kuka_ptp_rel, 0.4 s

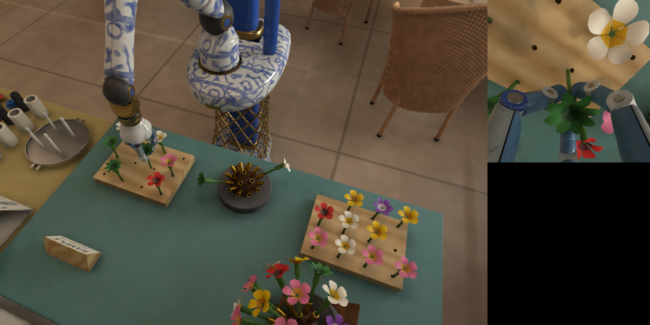R joints 26 35 20 111 -19 37 -86, 490 -73 114, 1 -1 -100, -4 100 -1, 8, tips 0 -11 144, 12 5 146, -11 5 145. Torso joints 565. Base. Camera 931 430 867, -55 -22 -81, -35 94 -1

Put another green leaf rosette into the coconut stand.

PTP_REL {A1 1.49, A2 -11.55, A3 4.79, A4 1.67, A5 5.74, A6 9.35, A7 -1.39}
GRIP(0.0)
SET_index({index_x -1.1, index_y 1.0, index_z -0.3})
SET_middle({middle_x 1.2, middle_y 1.2, middle_z -0.2})
